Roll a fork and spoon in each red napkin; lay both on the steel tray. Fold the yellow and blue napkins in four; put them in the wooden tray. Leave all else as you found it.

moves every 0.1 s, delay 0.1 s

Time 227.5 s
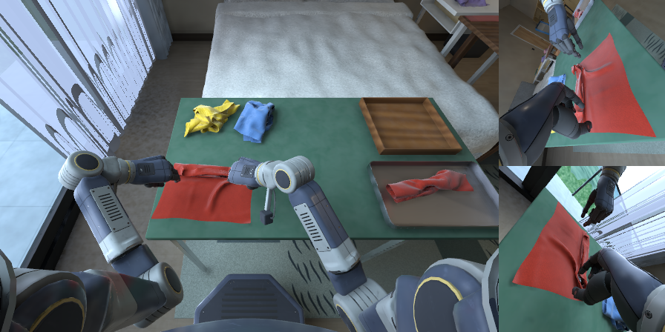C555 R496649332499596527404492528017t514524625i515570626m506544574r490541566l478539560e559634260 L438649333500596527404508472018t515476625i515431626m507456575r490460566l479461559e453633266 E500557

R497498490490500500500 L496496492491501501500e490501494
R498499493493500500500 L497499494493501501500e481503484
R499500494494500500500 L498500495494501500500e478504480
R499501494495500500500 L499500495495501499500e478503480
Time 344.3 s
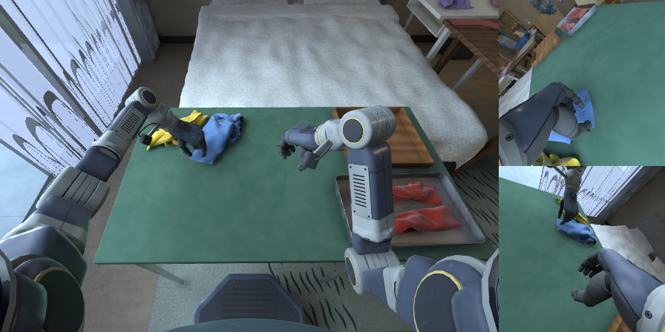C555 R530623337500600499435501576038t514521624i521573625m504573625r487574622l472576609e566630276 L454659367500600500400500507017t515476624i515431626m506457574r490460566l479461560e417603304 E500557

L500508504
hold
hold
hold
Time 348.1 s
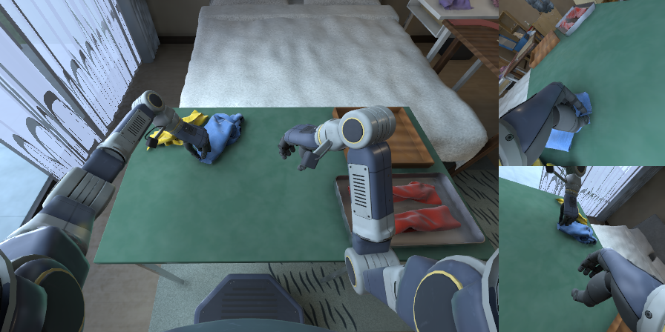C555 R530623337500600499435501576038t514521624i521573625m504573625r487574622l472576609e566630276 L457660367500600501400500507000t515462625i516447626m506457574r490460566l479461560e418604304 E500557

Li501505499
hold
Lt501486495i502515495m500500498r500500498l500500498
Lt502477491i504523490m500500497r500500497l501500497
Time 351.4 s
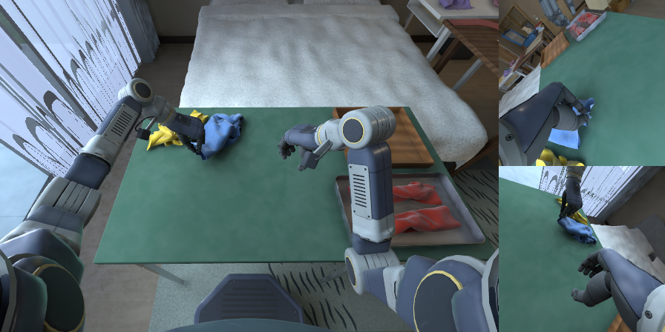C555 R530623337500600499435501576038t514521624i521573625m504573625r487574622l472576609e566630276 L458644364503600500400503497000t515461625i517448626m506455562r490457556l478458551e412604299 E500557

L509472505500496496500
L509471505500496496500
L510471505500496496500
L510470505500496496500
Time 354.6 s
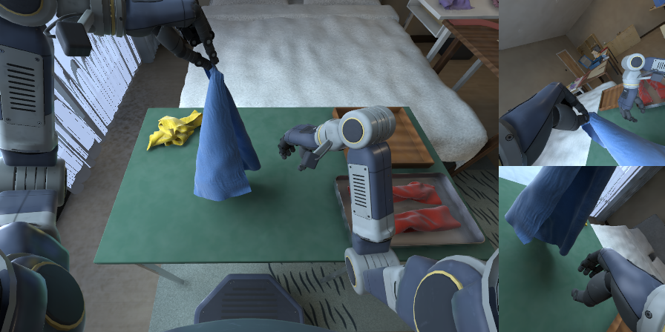C555 R530624337500600499435501576038t514521624i521573625m504573625r487574622l472576609e566630276 L483557344545587521421550464000t515462625i517448626m506455562r490457556l478458551e405591303 E500557

hold
hold
L500499503
hold
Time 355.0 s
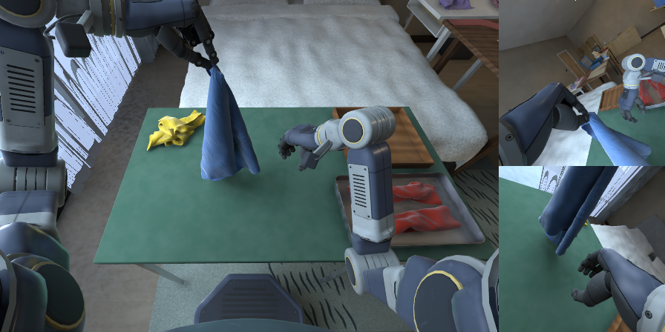C555 R530624337500600499435501576038t514521624i521573625m504573625r487574622l472576609e566630276 L483557344546587521421550464000t515462625i517448626m506455562r490457556l478458551e405590304 E500557

L501499503
hold
hold
hold
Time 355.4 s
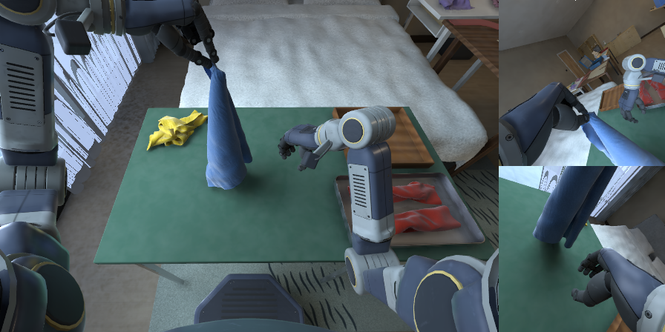C555 R530624337500600499435501576038t514521624i521573625m504573625r487574622l472576609e566630276 L483556344546587521421550464000t515462625i517448626m506455562r490457556l478458551e405590304 E500557

hold
hold
hold
hold
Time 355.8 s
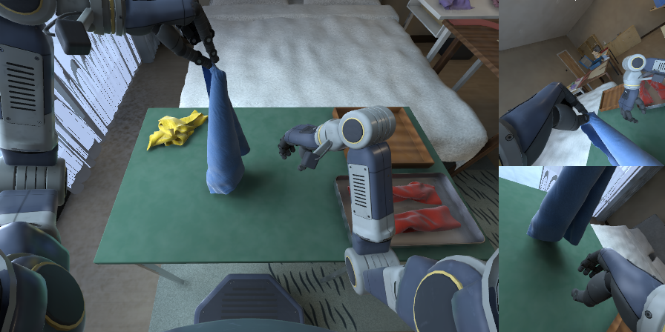C555 R530624337500600499435501576038t514521624i521573625m504573625r487574622l472576609e566630276 L483556344546587521421550464000t515462625i517448626m506455562r490457556l478458551e405590304 E500557

hold
hold
hold
hold
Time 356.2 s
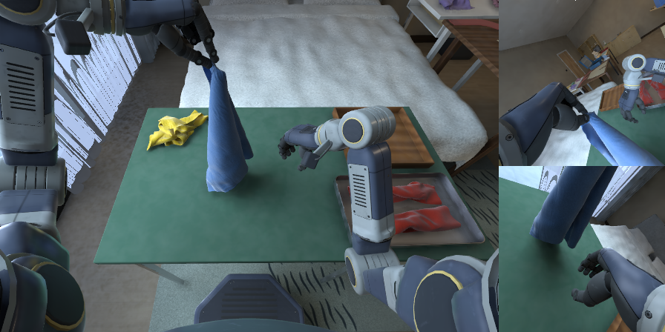C555 R530624337500600499435501576038t514521624i521573625m504573625r487574622l472576609e566630276 L483556344546587521421550464000t515462625i517448626m506455562r490457556l478458551e405590304 E500557

hold
hold
hold
hold
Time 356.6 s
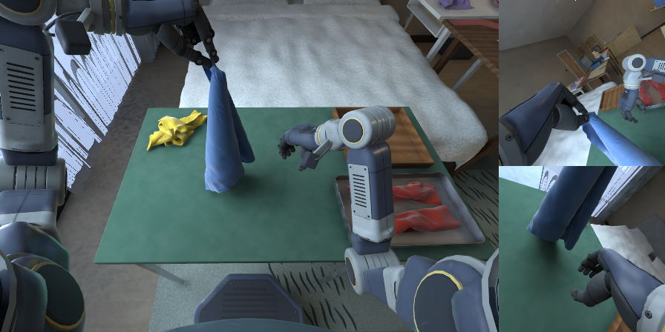C555 R530624337500600499435501576038t514521624i521573625m504573625r487574622l472576609e566630276 L483556344546587521421550464000t515462625i517448626m506455562r490457556l478458551e405590304 E500557

hold
hold
hold
hold
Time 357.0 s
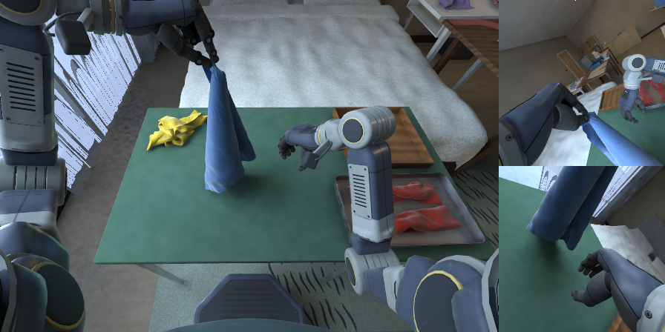C555 R530624337500600499435501576038t514521624i521573625m504573625r487574622l472576609e566630276 L483556344546587521421550464000t515462625i517448626m506455562r490457556l478458551e405590304 E500557

hold
hold
hold
hold
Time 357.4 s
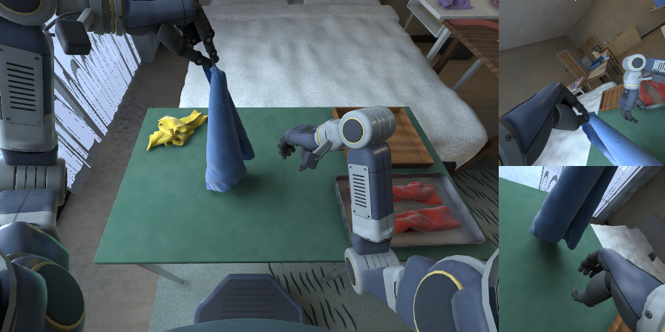C555 R530624337500600499435501576038t514521624i521573625m504573625r487574622l472576609e566630276 L483556344546587521421550464000t515462625i517448626m506455562r490457556l478458551e405590304 E500557

hold
hold
hold
hold
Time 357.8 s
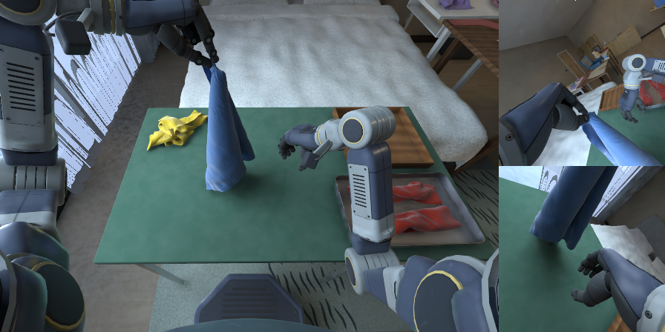C555 R530624337500600499435501576038t514521624i521573625m504573625r487574622l472576609e566630276 L483556344546587521421550464000t515462625i517448626m506455562r490457556l478458551e405590304 E500557

hold
hold
hold
hold
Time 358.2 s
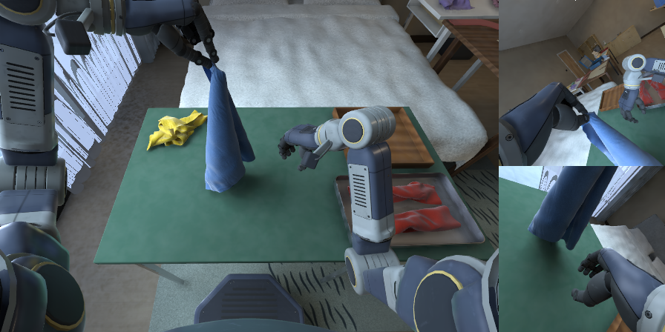C555 R530624337500600499435501576038t514521624i521573625m504573625r487574622l472576609e566630276 L483556344546587521421550464000t515462625i517448626m506455562r490457556l478458551e405590304 E500557

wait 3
Rt501496501i500506502m500502501r500499499
Rt500485502i501517502m501511502r501485492l501493499
Rt500475500i502523500m501523501r502470474l505473488
Rt500473497i502521498m502528499r502470455l507465470
Ri502516497m502521498r502483458l505474457
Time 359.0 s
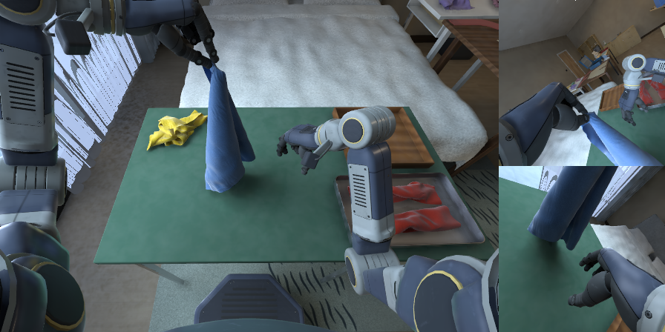C555 R530624337500600499435501576083t515497625i523597626m505595627r489543594l477548596e566630276 L483556344546587521421550464000t515462625i517448626m506455562r490457556l478458551e405590304 E500557

Ri501509498r501496476
hold
Rr500500498
Rr500500498l501500498
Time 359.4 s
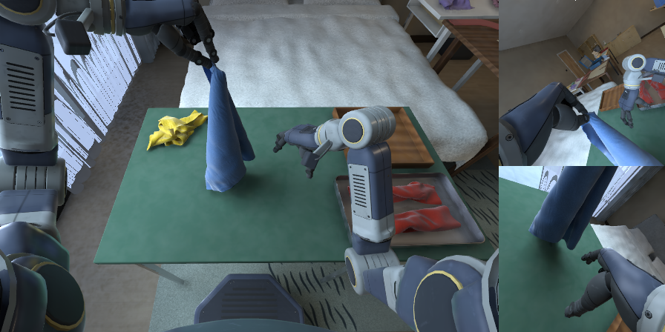C555 R530624337500600499435501576096t515488623i524606624m507606625r490539569l479538563e566630276 L483556344546587521421550464000t515462625i517448626m506455562r490457556l478458551e405590304 E500557

Rr500500498
Rt500502501i500499500m500499500r500501497l500501496
R500501500501499500500t500515502i500491501m500490500r500501497 L500500502499498500500
R500501496503499500500t500517502i500487501m500488500 L501499503498497499500
R500500491505497499500i500487500m500488500 L502497504497495498500
R499498488507496499500t500510500i500489500m500488500 L503496505495493498500
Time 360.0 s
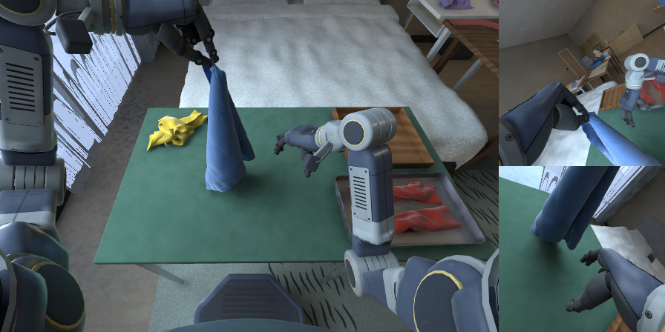C555 R530623336500600503434498575077t515503625i524594626m506596625r490540566l479539559e565631272 L483556345546587521423550460000t515462625i517448626m506455562r490457556l478458551e405590304 E500557

R499498484509495499500t500510499i500488500m500488500 L504495505494491498500
R499499481511494499500t500505499i500495500m500489500 L504494506493490497500
R499498480512494498500t500504500i500495500m500495500 L504494506493489496500
R499498479512493498500t500501500i500499500m500499500 L504494507493489496500
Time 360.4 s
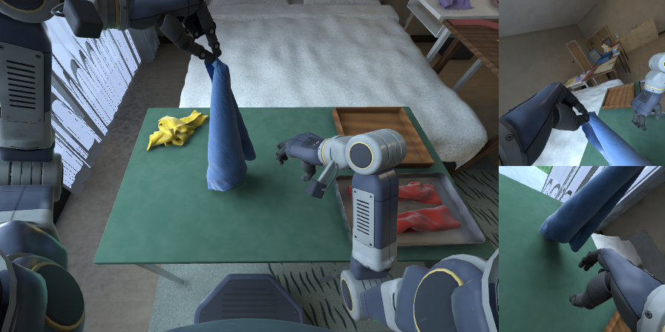C555 R530622328501598518428489569055t515512624i523583625m506582625r490540566l479539559e560634259 L485553346546587519431548445000t515462625i517448626m506455562r490457556l478458551e404586305 E500557

R499498479511493499500t501506500i500496500m500499500r500500499l500500499 L504494507493489497500
R499498480511494499500t500502500i500498500m500498500r499500500l500500501 L505494507493488497500e492480502
R498498481512494498500t500503500i500498500m500497500l501500500 L505494506493488497500
R497498482512493498500t500499500m500499500r500500501l500500501 L505494506493489497500
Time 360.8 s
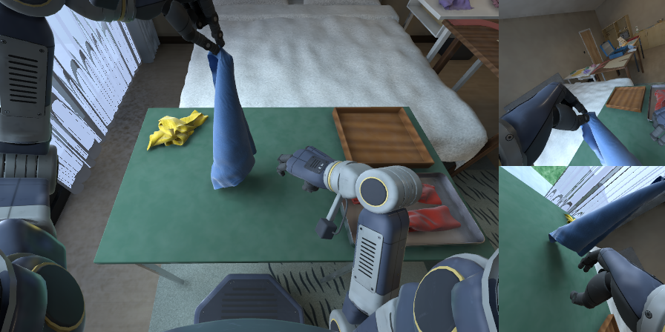C555 R529620319500594535422479558049t515516624i523580625m506580625r490540566l479539559e549633239 L487551348547586518445545430000t515461625i517448626m506455562r490457556l478458551e404581307 E500557

R498498488508495499500 L507495506493489496500
L509497506494489495500
Rt500499500 L508498506496492496500
L505499504498496498500
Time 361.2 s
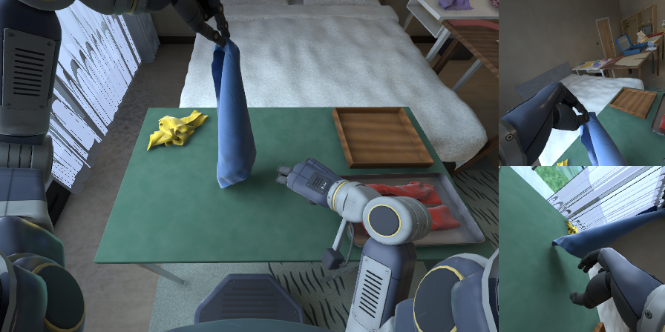C555 R529619315500590544418474552049t515515624i523579625m506579625r490540566l478539560e544630231 L490549350550585518460541418000t516461625i517448626m506455562r490457556l478458551e405577310 E500557

hold
L500500501
hold
hold
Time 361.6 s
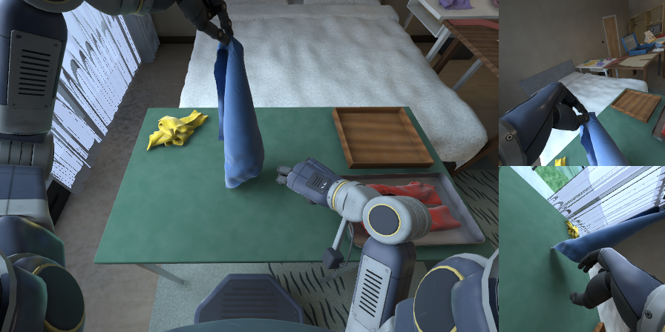C555 R529619315500590544418474552049t515515624i523579625m506579625r490540566l478539560e544630230 L490548350550585518462540417000t516461625i517448626m506455562r490457556l478458551e405577310 E500557

hold
hold
hold
hold
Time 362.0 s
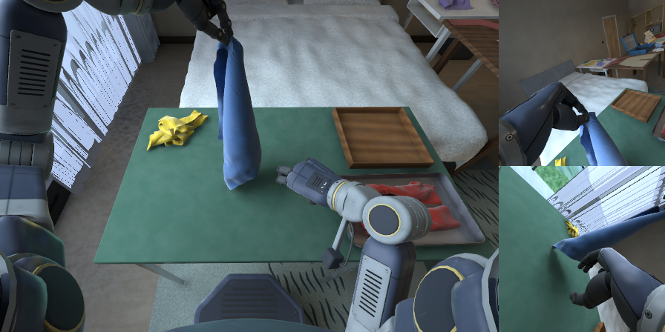C555 R529619315500590544418474552049t515514624i523579625m506579625r490540566l478539560e544630230 L490548350550585518462540417000t516461625i517448626m506455562r490457556l478458551e405577310 E500557

hold
hold
hold
hold
